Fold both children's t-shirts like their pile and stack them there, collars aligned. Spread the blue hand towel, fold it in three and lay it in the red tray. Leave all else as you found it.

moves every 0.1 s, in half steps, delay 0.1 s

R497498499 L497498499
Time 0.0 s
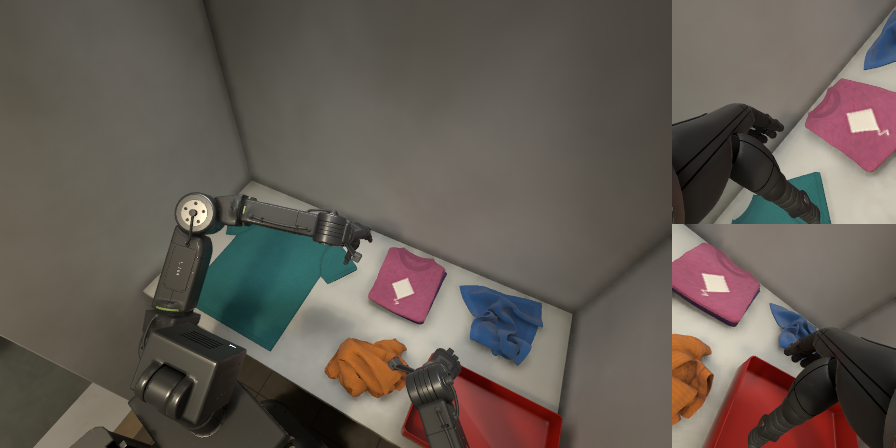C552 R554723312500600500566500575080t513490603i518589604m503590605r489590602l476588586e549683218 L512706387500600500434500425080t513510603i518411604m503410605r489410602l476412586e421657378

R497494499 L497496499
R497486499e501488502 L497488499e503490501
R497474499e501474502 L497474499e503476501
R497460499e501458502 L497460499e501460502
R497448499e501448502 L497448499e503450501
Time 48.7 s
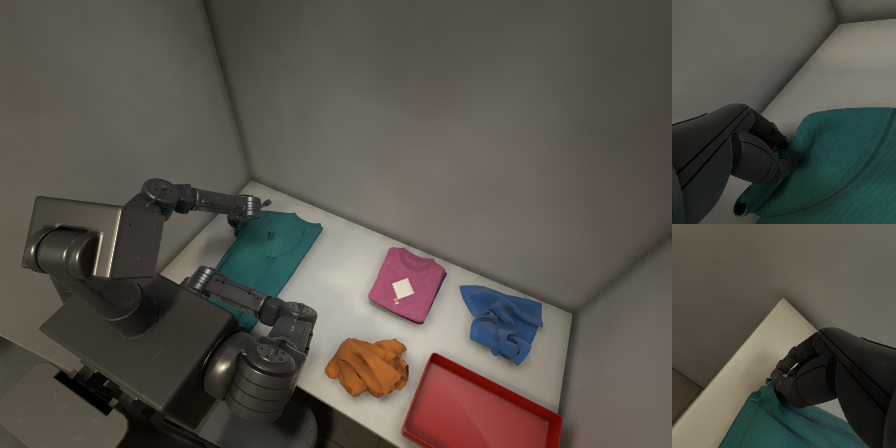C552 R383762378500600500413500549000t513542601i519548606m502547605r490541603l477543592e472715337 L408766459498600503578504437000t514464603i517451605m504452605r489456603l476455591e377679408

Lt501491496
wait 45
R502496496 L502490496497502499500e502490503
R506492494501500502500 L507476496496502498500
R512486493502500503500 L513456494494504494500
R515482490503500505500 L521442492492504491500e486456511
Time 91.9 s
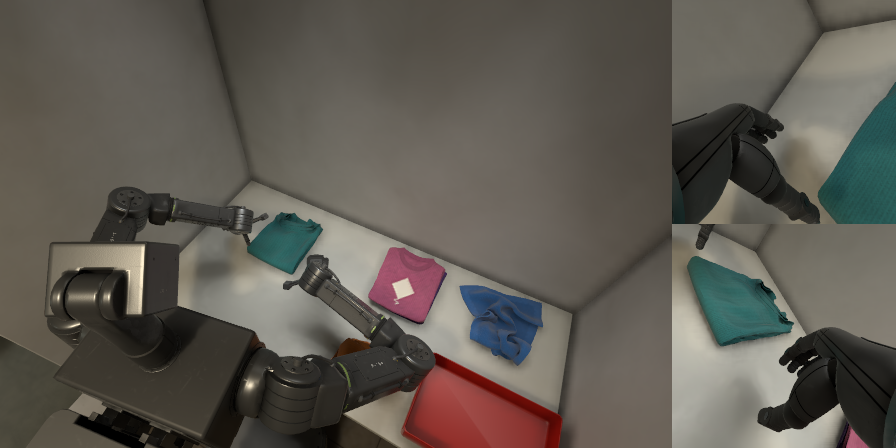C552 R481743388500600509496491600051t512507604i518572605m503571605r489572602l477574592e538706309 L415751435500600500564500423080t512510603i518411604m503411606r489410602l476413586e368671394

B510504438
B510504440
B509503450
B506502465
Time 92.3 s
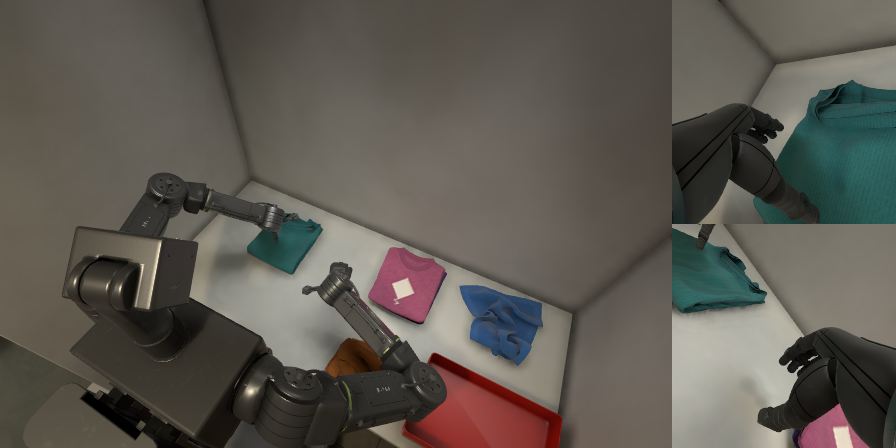C552 R497743382501600509511491599051t512507604i518572605m503571605r489572602l477574592e540706293 L439752439500600500551500414080t512510603i518411604m503411606r489410602l476413586e388671406

B503501484
hold
hold
hold
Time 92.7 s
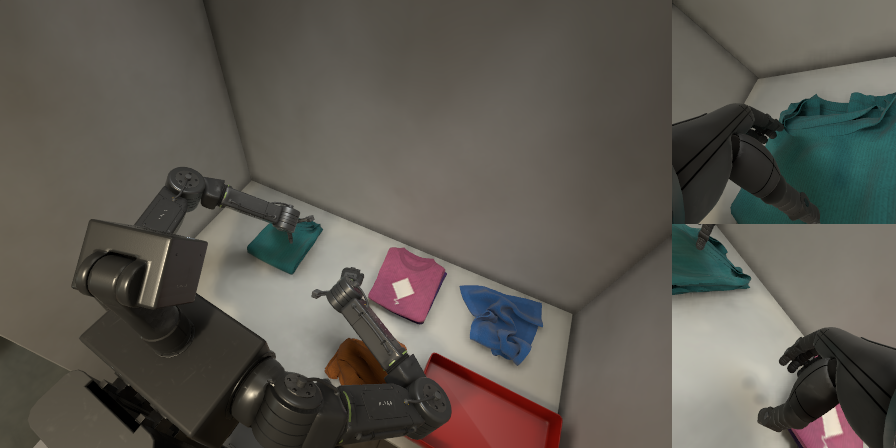C552 R505743378502600509520491598051t512507604i518572605m503571605r489572602l477574592e541706288 L452752439499600500544500410080t512510603i518411604m503411606r489410602l476413586e396671410

hold
hold
L499508498501494502500
L498518497503488501500e524508497
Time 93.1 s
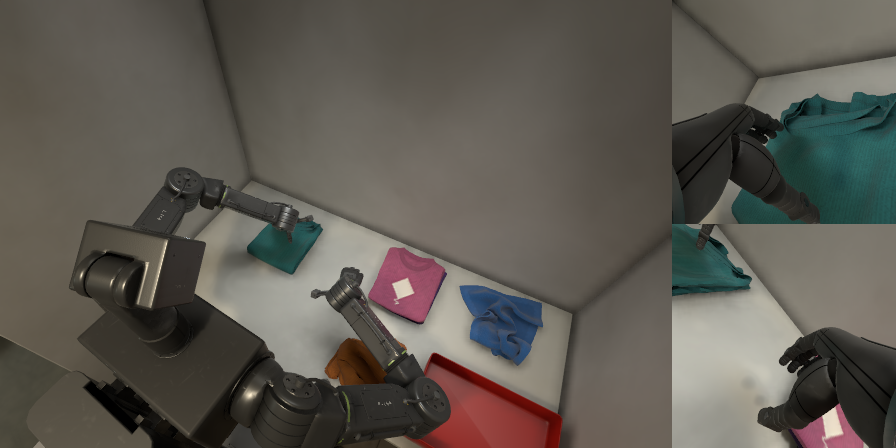C552 R504743378502600509520491598051t512507604i518572605m503571605r489572602l477574592e541706288 L452752439500600500544500410080t512510603i518411604m503411606r489410602l476413586e396671410

L498532497504482502500e536512494
L500538496506480501500e542516492
L501540497504480502500e539518490
L500536496503484501500e537516491
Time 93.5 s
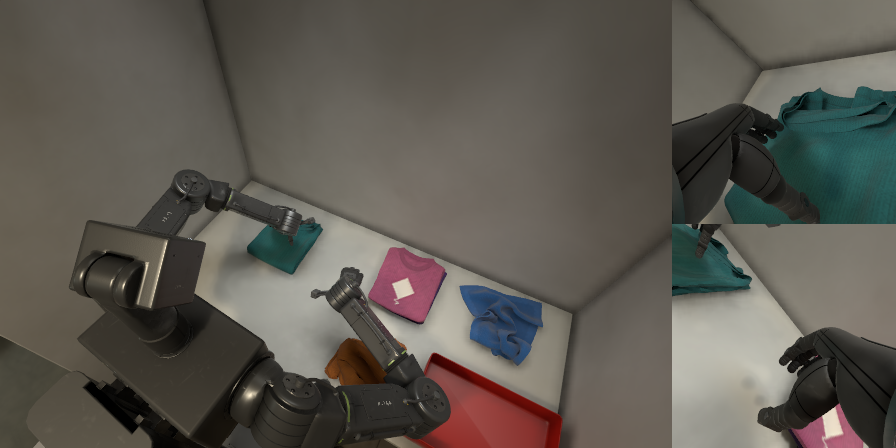C552 R504743378502600509520491598051t512507604i518572605m503571605r489572602l477574592e541706288 L451756439499600502552502414080t512510603i518411604m503411606r489410602l476413586e401672409

L498530497500488500500e531514493
L498524497500492500500e522510493
L497520499e520510494
L499516498500496500500e516512495
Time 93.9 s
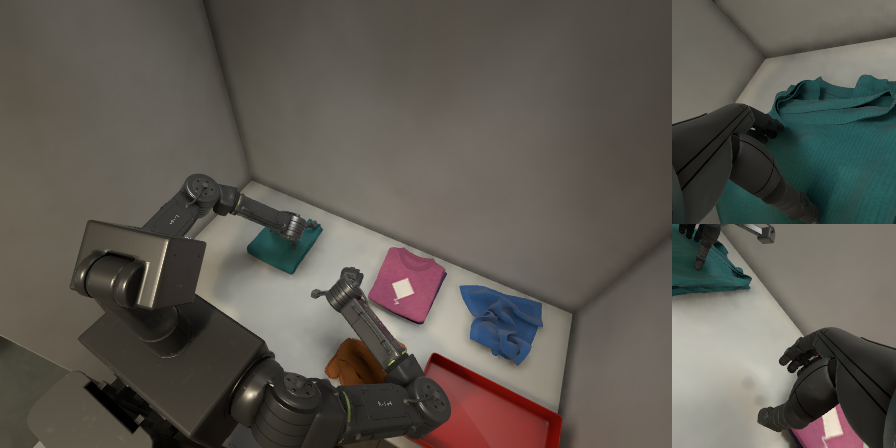C552 R504743378502600509520491598051t512507604i518572605m503571605r489572602l477574592e541706288 L451762439498600502559503419080t512510603i518411604m503411606r489410602l476413586e406675408

L500512500
hold
hold
L497502499t501501500
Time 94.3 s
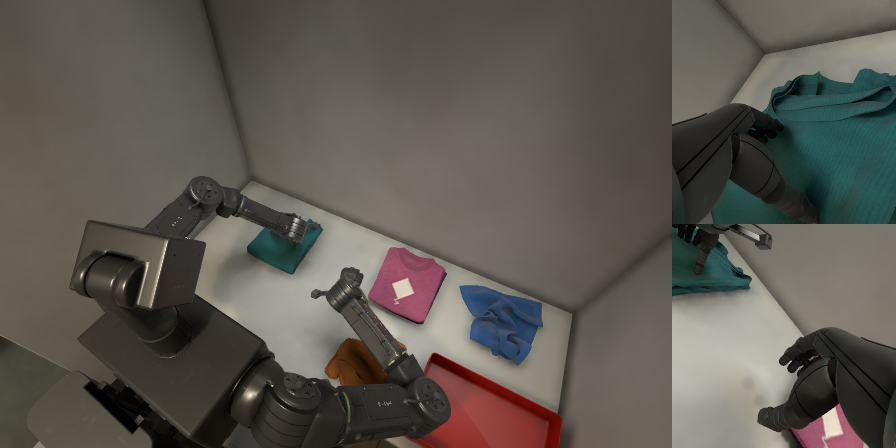C552 R504743378502600509520491598051t512507604i518572605m503571605r489572602l477574592e541706288 L452765439498600502560503420080t512510603i518411604m503411605r490410602l476413586e407676407

hold
Lt502500500m501499499
hold
hold
hold
Lm500500501
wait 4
Lt502499500
hold
hold
Lt501498500
hold
Lt501497500
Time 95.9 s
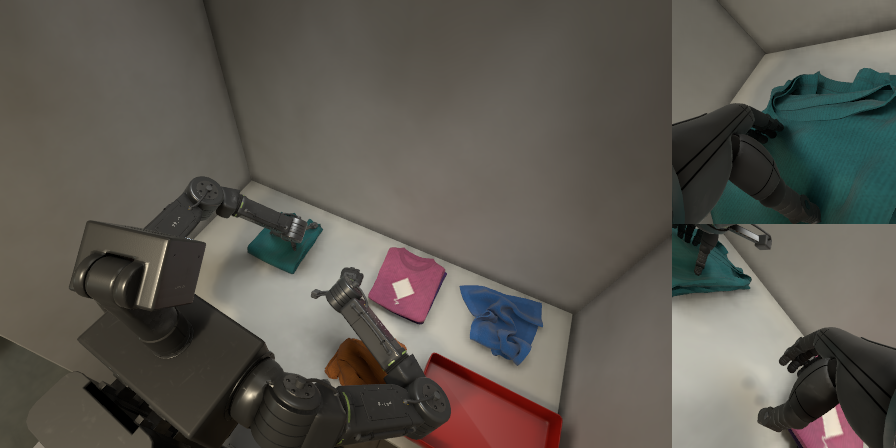C552 R504743378502600509520491598051t512507604i518572605m503571605r489572602l477574592e541706288 L452765439498600502560503420080t514509603i518410604m503410605r490410602l476413586e407676407

hold
Lt500498501
hold
hold
hold
Lt500499500m501501500
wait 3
L499502498
L499504498t499499500
hold
hold
L497504499500504500500
L499504498500506500500m500501500
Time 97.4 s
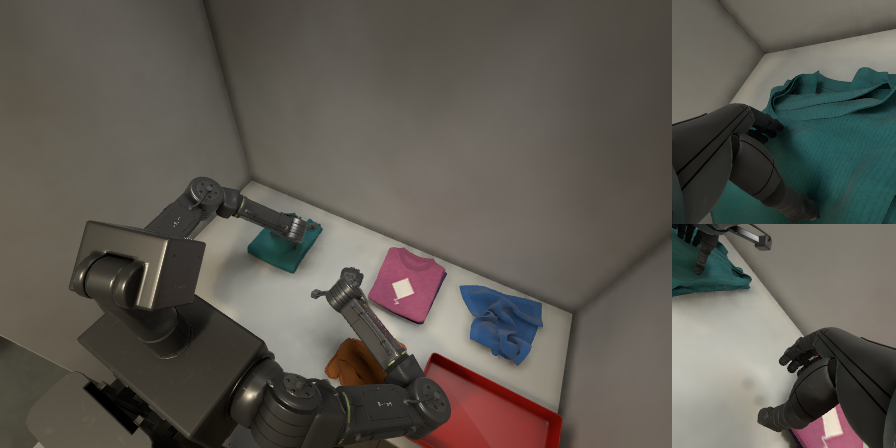C552 R504743378502600509520491598051t512507604i518572605m503571605r489572602l477574592e541706288 L452765439498600503560503420080t513508603i518410604m504410605r490410602l476413586e408676407

L499502498500508500500
L499502498500510500500
L499502498500512500500i500501500m500501501
L500502496500516500500
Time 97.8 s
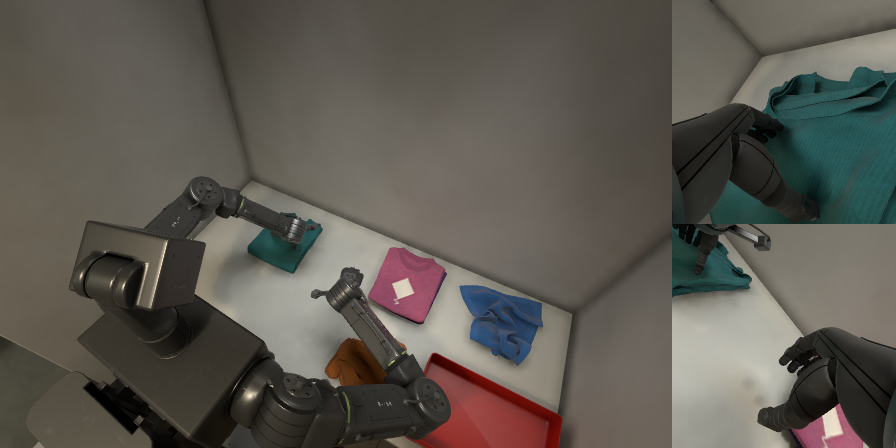C552 R504743378502600509520491598051t512507604i518572605m503571605r489572602l477574592e541706288 L452765439498600503557504418080t513508603i518410604m503410605r490410602l476413586e407676407

L500502496500518500500m501501501
L500504496499522498500t499499500
L500504496499524498500
L501502494499526498500t499499500
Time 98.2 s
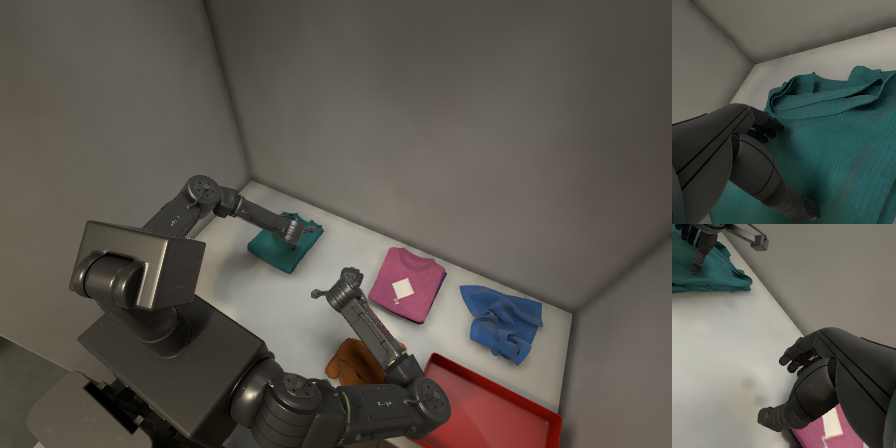C552 R504743378502600509520491598051t512507604i518572605m503571605r489572602l477574592e541706288 L452765439498600503549504413080t514507603i518411604m503410605r490410602l476413586e406675408

L501502494500530500500
L502502496500532500500e490490504
L502504496500534500500
L501504494499536498500t498499500e482498504
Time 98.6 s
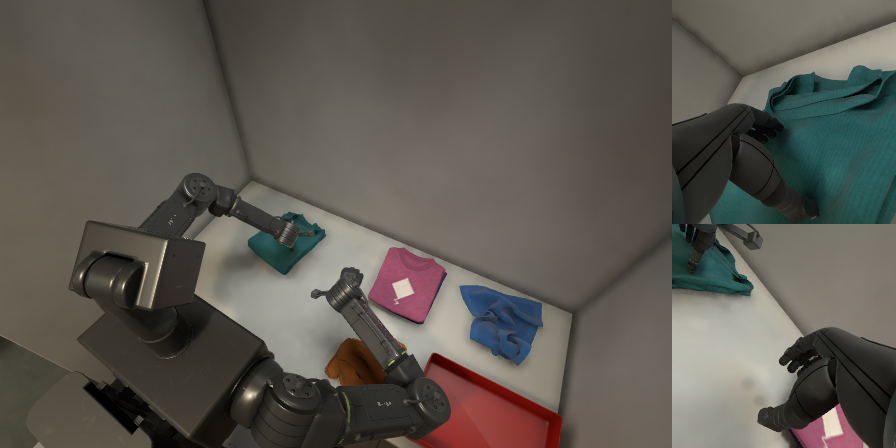C552 R504743378502600509520491598051t512507604i518572605m503571605r489572602l477574592e541706288 L452765438498600503534504406080t514507603i518411604m503410605r490410602l476413586e403674409

L501504494499538498500e467508504
L501502494499540498500m502502500e460514504
L503502493500544500500e454518503
L503504493500544500500e453520501
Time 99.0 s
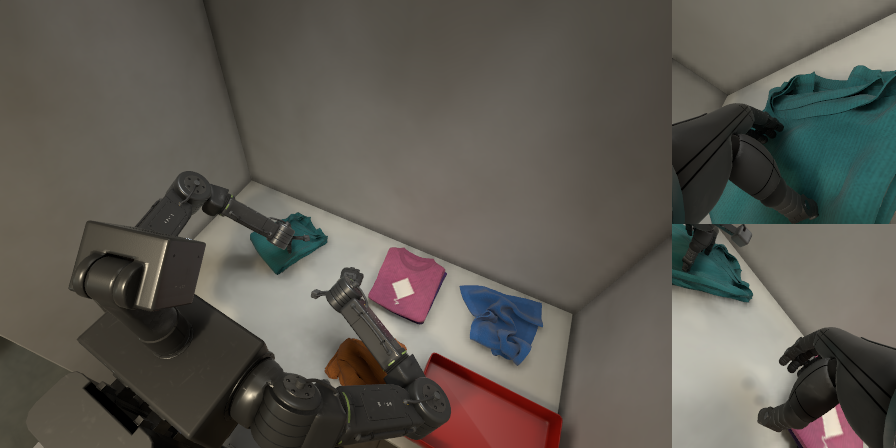C552 R504743378502600509520491598051t512507604i518572605m503571605r489572602l477574592e541706288 L453765438499600503517504401080t513506603i518411604m503410605r490410602l476413586e398673409

L501502494500540500500t499500500e455518500
L501502494499532498500
L500502496499520498500
hold
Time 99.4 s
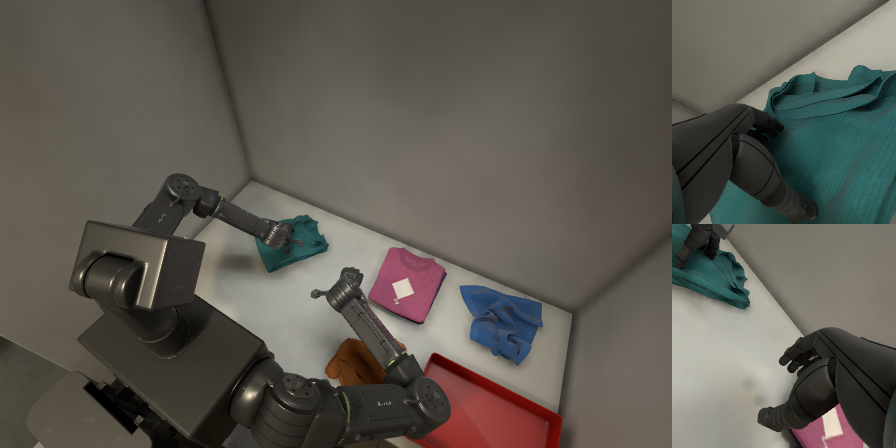C552 R504743378502600509520491598051t512507604i518572605m503571605r489572602l477574592e541706288 L454765437500600504491504401080t513507603i518411604m504411605r490410602l476413586e391676409

hold
L499502498500502500500m500501501
hold
hold
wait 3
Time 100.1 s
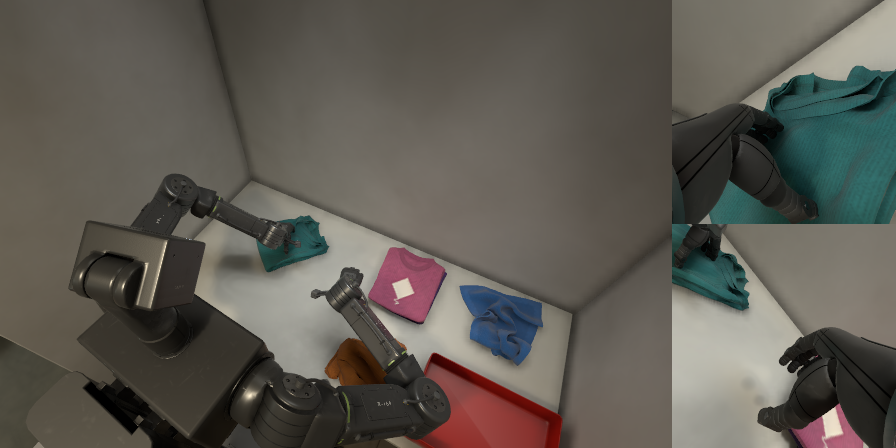C552 R504743378502600509520491598051t512507604i518572605m503571605r489572602l477574592e541706288 L454765437500600504486504401080t513506603i518411604m503410605r490410602l476413586e390676410

hold
hold
hold
hold
hold
Lt500499500
hold
hold
hold
hold
Lm501500500
hold
hold
hold
hold
hold
Lm501501500
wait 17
Lm501500501
hold
hold
hold
Lm500501500
hold
hold
hold
hold
hold
hold
Lm501501500
hold
hold
hold
hold
L501502497500506500500m501501501
L502502496500514500500
L503502493500524500500
L505502490500532500500e478502499
L507502489499536498500e473508498
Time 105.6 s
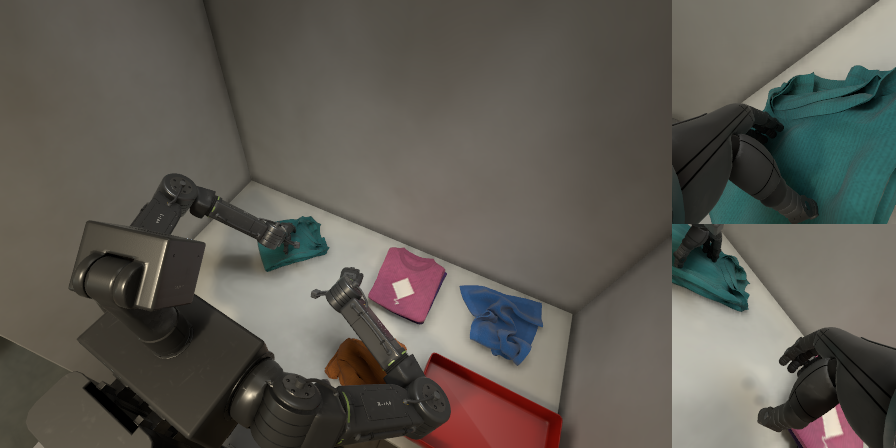C552 R504743378502600509520491598051t512507604i518572605m503571605r489572602l477574592e541706288 L454765436500600504480504402080t513506603i518411604m503410605r490410602l476413586e389676410

L507502489499538498500e475512497
L507502489500538500500e480504498
L507502489500538500500e486498500
L507504489500538500500e491494501
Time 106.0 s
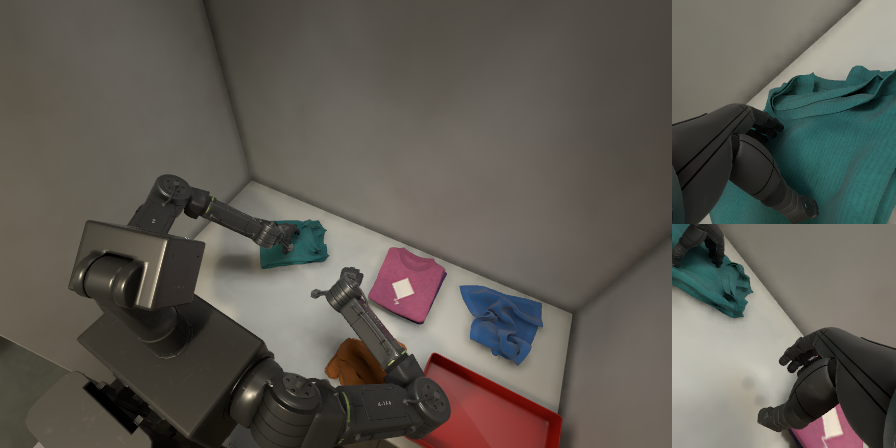C552 R504743378502600509520491598051t512507604i518572605m503571605r489572602l477574592e541706288 L456765435501600504462504407080t513506603i518411604m503410605r490410602l476413586e385676409

L507502489499538498500
L507502489498538501500e490500499
L507502489498540501500m501501500e485502498
L507502489500540500500
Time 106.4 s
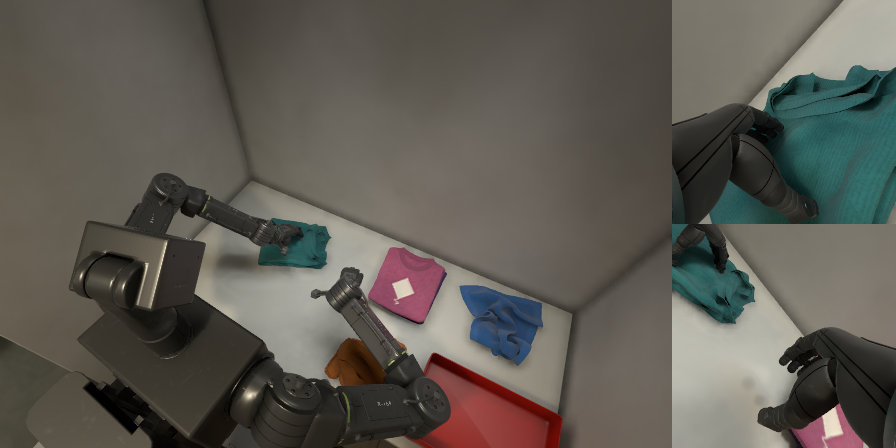C552 R504743378502600509520491598051t512507604i518572605m503571605r489572602l477574592e541706288 L457765434502600503443504418080t513506603i518411604m503410606r490410602l476413586e383675409

L507502489499538498500t499500500
L509502487499538498500
L509502487500538500500
L508502486500538500500
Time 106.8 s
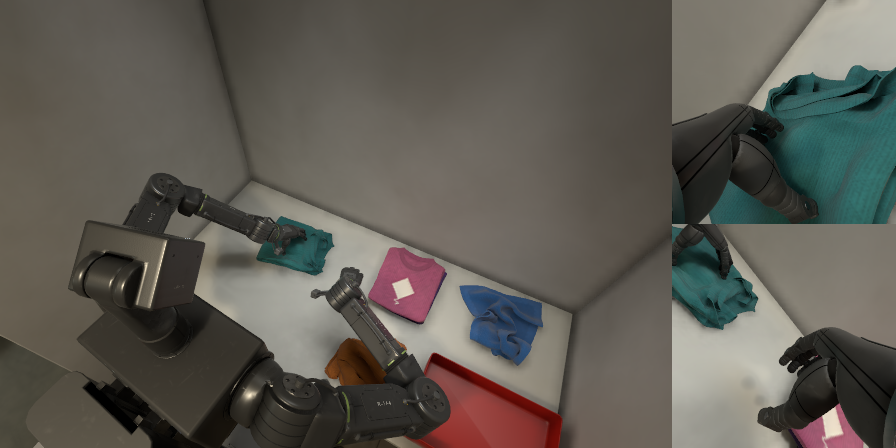C552 R504743378502600509520491598051t512507604i518572605m503571605r489572602l477574592e541706288 L459765432503600502424504435080t513506603i518411604m503410605r490410602l476413586e381675409

L508502486500538500500
L509502487500538500500
L509502487498538501500
L509502487498540501500
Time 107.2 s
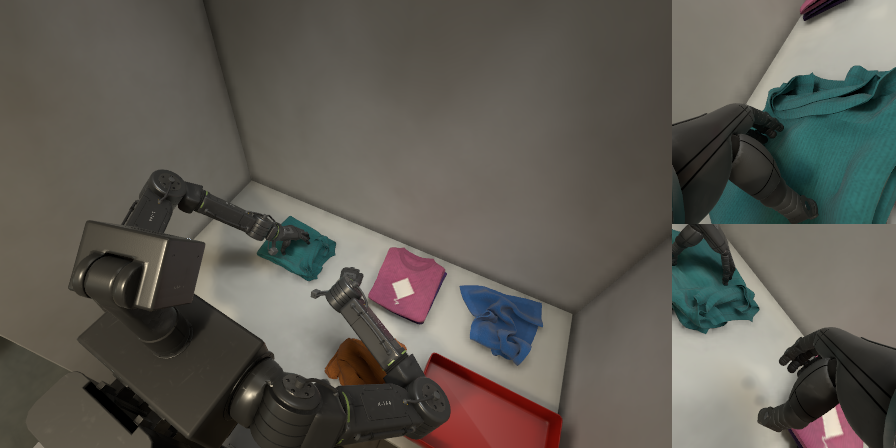C552 R504743378502600509520491598051t512507604i518572605m503571605r489572602l477574592e541706288 L460765430503600502412504453080t513506603i518411604m504410605r490410602l476413586e383672410

L509502487498540501500m500501500
L509502487500538500500
L509502487500538500500
L508502486500538500500
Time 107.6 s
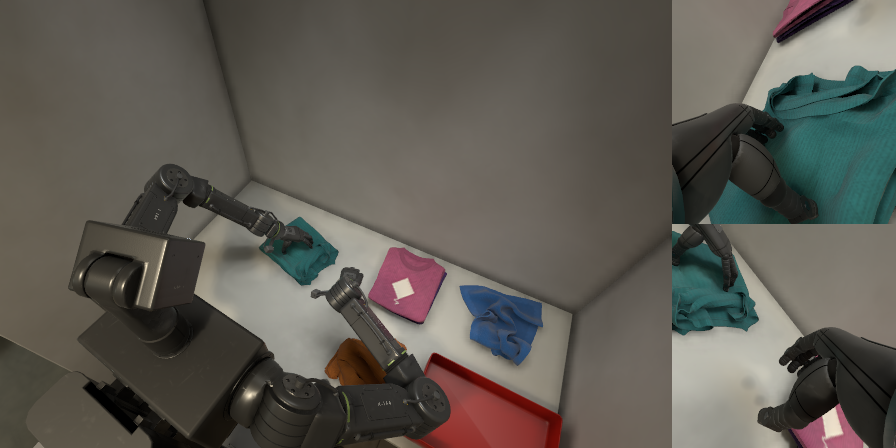C552 R504743378502600509520491598051t512507604i518572605m503571605r489572602l477574592e541706288 L462765428503600501404503471080t513507603i518411604m503411605r490410602l476413586e389667410

L508502486500538500500t500500501
L509502485500538500500e536494497
Re500504500 L510502486500538500500t500499500m501501501e531502497
L508502486498538501500e527508497
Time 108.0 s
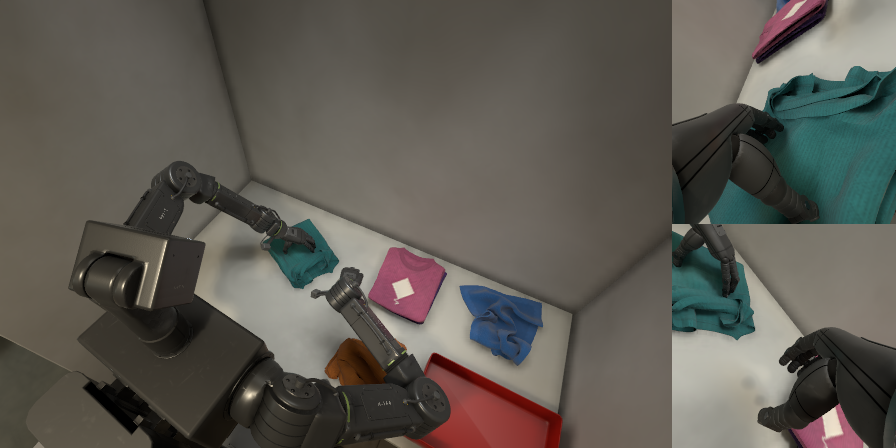C552 R504743378502600509520491598051t512507604i518572605m503571605r489572602l477574592e541706288 L464765426504600501400504495080t513508603i518411604m503411605r490410602l476413586e395665410

L508502486498540501500t500498500m501500501e526506496
L508502486498540501500t500498501e523510495
L509502485500538500500e526512496
L509502485500538500500m502500500e521518496
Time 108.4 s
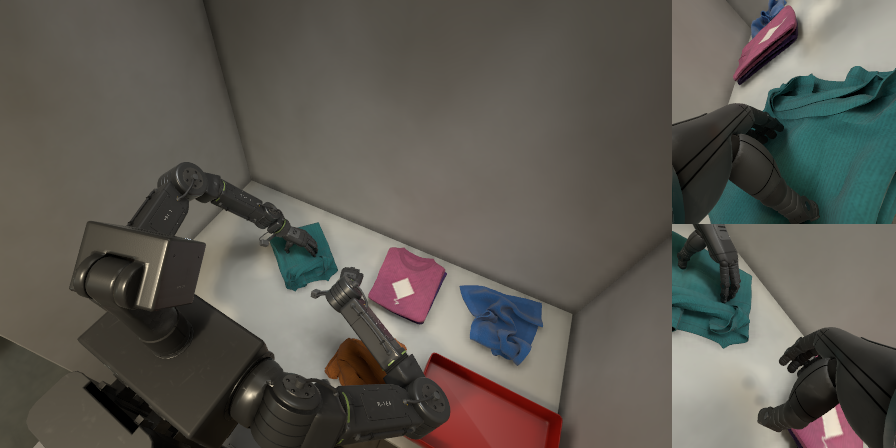C552 R504743378502600509520491598051t512507604i518572605m503571605r489572602l477574592e541706288 L465765424504600499402504518080t513508603i518411604m503411606r490410602l476413586e399665410

L509504485500538500500e518522496
L509502485501538502500t499499500e517526497
L509502485501538502500e518526496
L509502485500538500500e516530495
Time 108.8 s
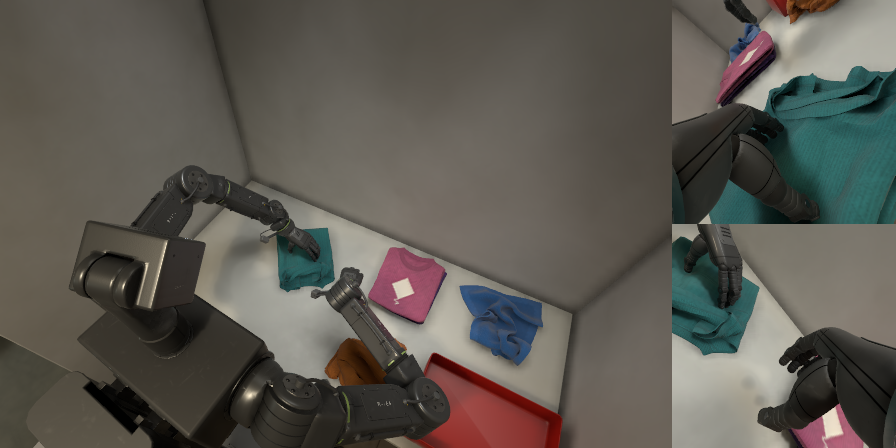C552 R504743378502600509520491598051t512507604i518572605m503571605r489572602l477574592e540706288 L467765422504600499407504536080t514508603i518411604m504411606r490410602l476413586e401668409

L509502485500538500500m500499500e520532494
L509502485500538500500e519532493
L509502485500538500500e524534492
L509502485500538500500e522534491
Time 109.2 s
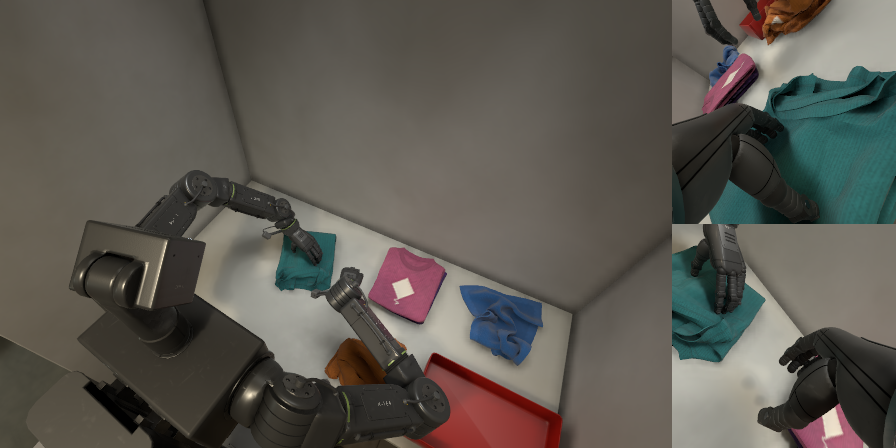C552 R504743378502600509520491598051t512507604i518572605m503571605r489572602l477574592e540706288 L469765420503600498419504558080t513508603i518411604m504411605r490410602l476413586e404672409

L509502485500538500500m500499499e524536490
L509502485501540502500e528538487
L509502485501538502500
L508502486498532501500
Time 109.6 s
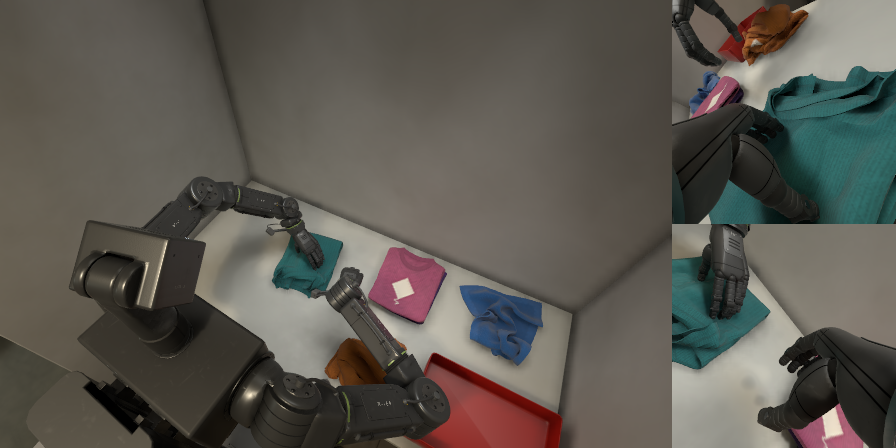C552 R504743378502600509520491598051t512507604i518572605m503571605r489572602l477574592e540706288 L471765418503600497431504573080t513508603i518411604m504410605r490410602l476413586e407677407

L507502489500524500500
L502502492500516500500m500500501
hold
hold
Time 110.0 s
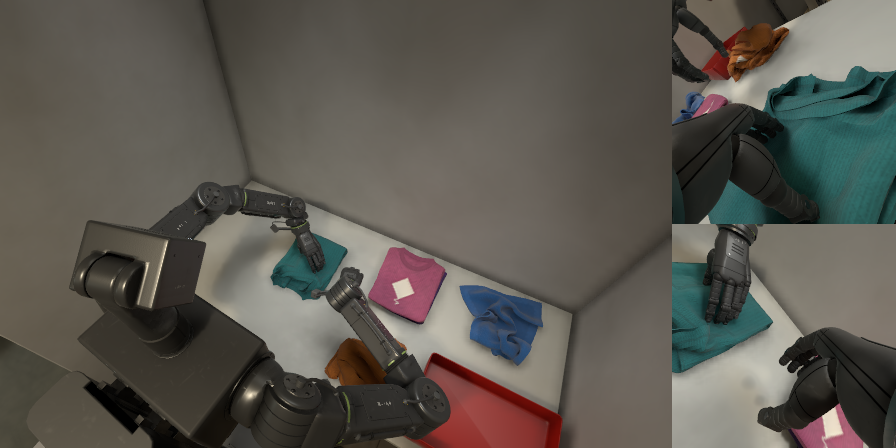C552 R504743378502600509520491598051t512507604i518572605m503571605r489572602l477574592e540706288 L472765416502600497446504584080t513508603i518411604m503410605r489410602l476413586e411679405

Li500499500
Lt498498500m501499500
hold
Li500501500
Lt499499500
hold
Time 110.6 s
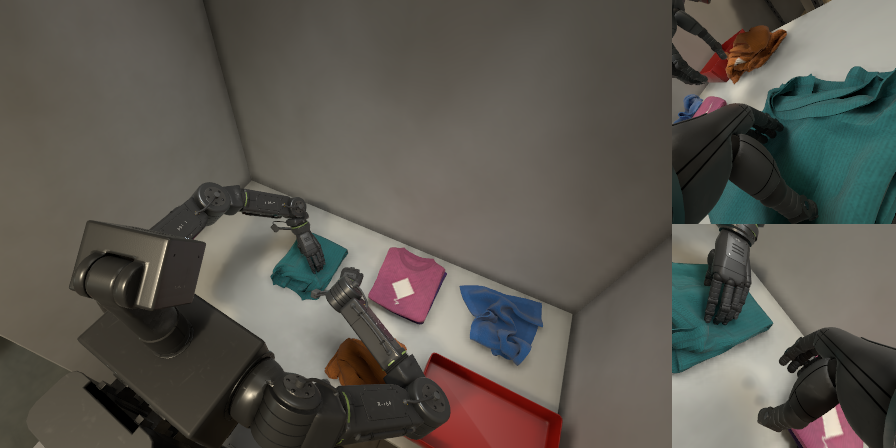C552 R504743378502600509520491598051t512507604i518572605m503571605r489572602l477574592e540706288 L472765416502600497447504585080t513507603i518411604m503410605r489410602l476413586e411680405

hold
hold
hold
Lt500499500
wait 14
Lt501500500
Lm501500500
hold
hold
hold
hold
Lm500500501
hold
hold
Lt500499500
hold
hold
Lm501499500
hold
hold
hold
Lm501500499
hold
hold
hold
Lt499499500
hold
Lm500500501
hold
hold
hold
hold
hold
hold
hold
hold
Lt500500501
hold
hold
Lt500499500
hold
hold
hold
hold
Lm501499500
hold
hold
hold
hold
hold
hold
hold
hold
hold
hold
hold
hold
Lt501499500
hold
hold
hold
Lt500499501m500499500
Lm499500500
Lm499500500
Lm501500500
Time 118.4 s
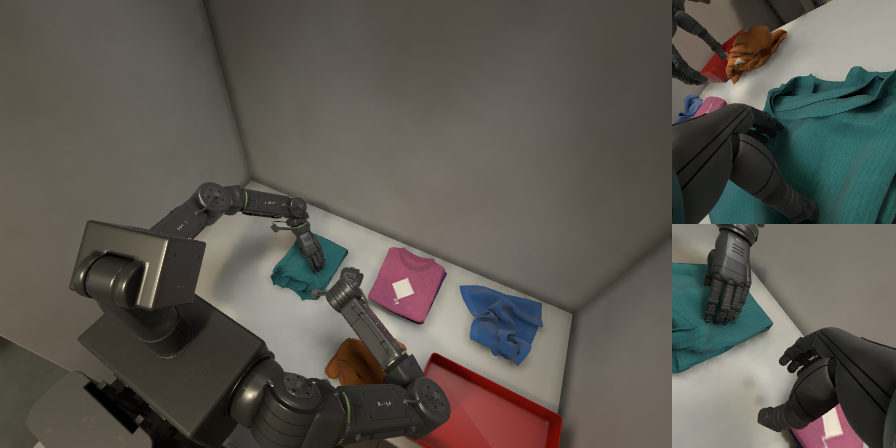C552 R504743378502600509520491598051t512507604i518572605m503571605r489572602l477574592e540706288 L472765416502600497447504585080t513507603i518411604m503410605r490410602l476413586e411680405

Lm501500500
Lt500500499
hold
Lt500499500
Lt500499500
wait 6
L498494497501496502500t500497501i500502501m501502501r500502500l500501500
L500486496504490502500t500496502i500504502m501505501r500504500l500502501
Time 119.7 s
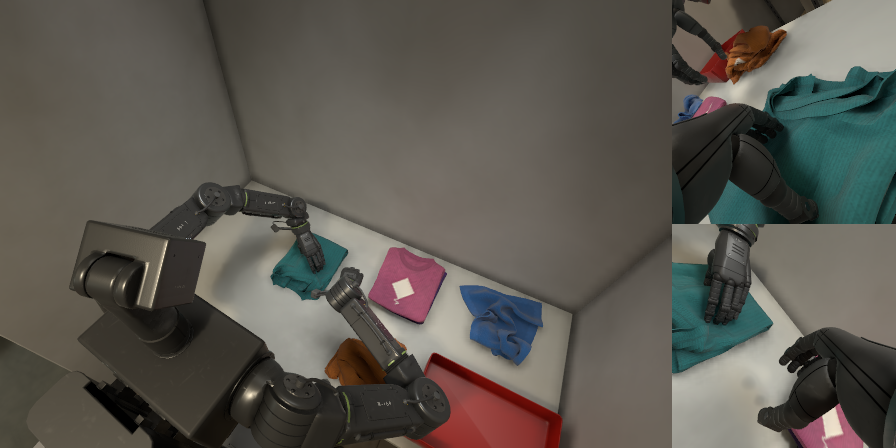C552 R504743378502600509520491598051t512507604i518572605m503571605r489572602l477574592e540706288 L472765416502600497447504585080t513507603i518411604m503410605r490410602l476413586e411680405

L500478493505484504500e476478510
L500474488505480504500t499496502i500505501m500503500e472474513
L499478487503478501500t499499501m499504500r500504500l500501501e474474511
L500488486500478500500t500495501i500499500m499499500r500504500l500504502e483478506
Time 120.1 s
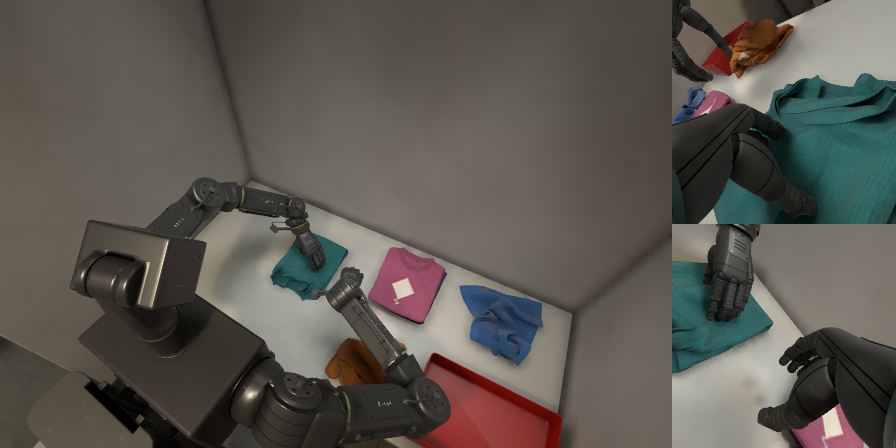C552 R504743378502600509520491598051t512507604i518572605m503571605r489572602l477574592e540706288 L473762415500600499440501580076t513504605i518416606m504415606r490414602l476414587e408676407

L500496486500478500500t500489501i500501501m500501500e484490505
L499502484500478500500t501482500i500506501m500502500e486494504
L498504482500480500500t501483500i500508502m500504500r500501500
L496504479500482500500t500488499i500506501m500504500r500502500l500501501
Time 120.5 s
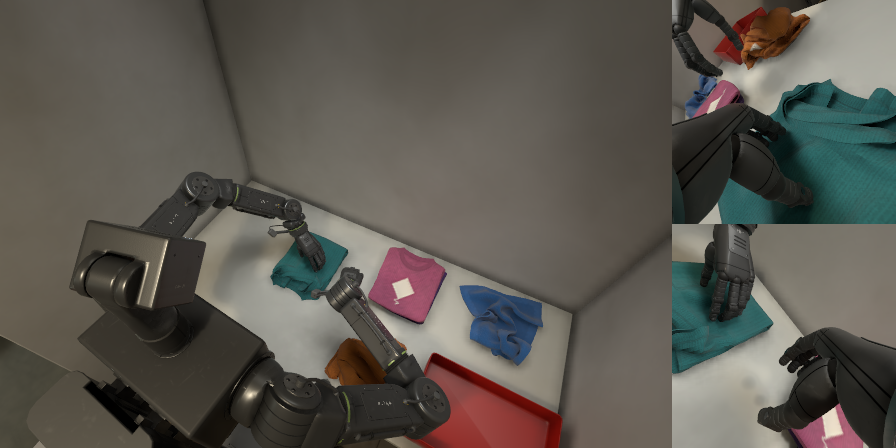C552 R504743378502600509520491598051t512507604i518572605m503571605r489572602l477574592e540706288 L473761413500600500430500572063t513493606i518419606m504416606r490418602l476418589e404673408

L495504477500484500500t500488497i500510499m500509499r500506500l501505502
L494504475500484500500t500491497m500510499r500509500l501507503
L490504473500486500500t500499499i500504498m500507499r500506500
L488502470500486500500t500511501i500499499m500502500r500503500
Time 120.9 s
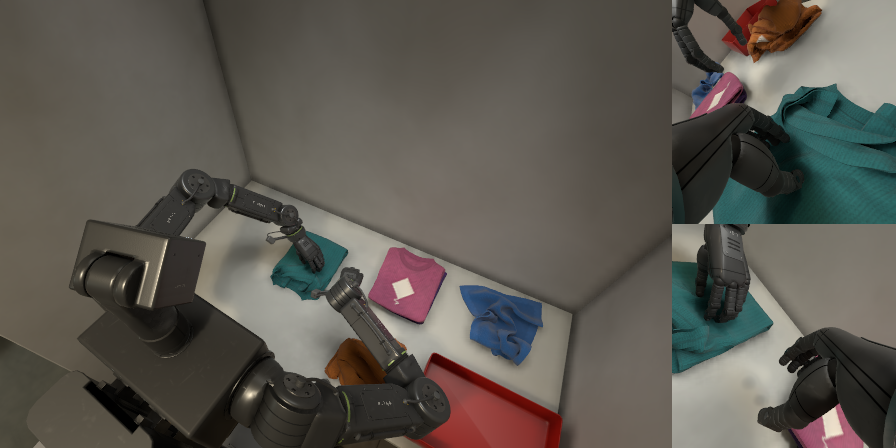C552 R504743378502600509520491598051t512507604i518572605m503571605r489572602l477574592e540706288 L472762409500600500423500564036t513477603i518431607m504425605r490424602l477423591e402671409

L482502464500488500500t499519501i500495499m500498500r500499500l500499500
L480502461500490500500i500495500r500499500
L476502458500490500500
L476500458500490500500
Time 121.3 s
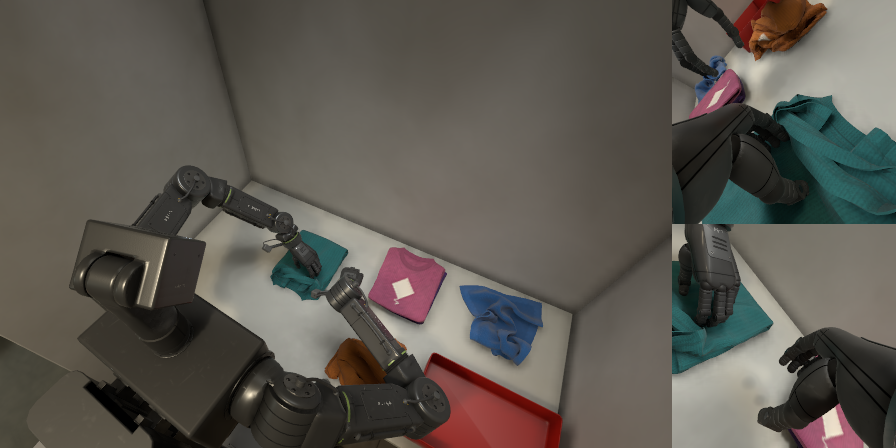C552 R504743378502600509520491598051t512507604i518572605m503571605r489572602l477574592e540706288 L470763404500600500419500558052t512492604i518427605m504426605r490425602l477424592e400668410

L474502455500492500500
L476502454500492500500
L474502455500492500500
L475500457500492500500
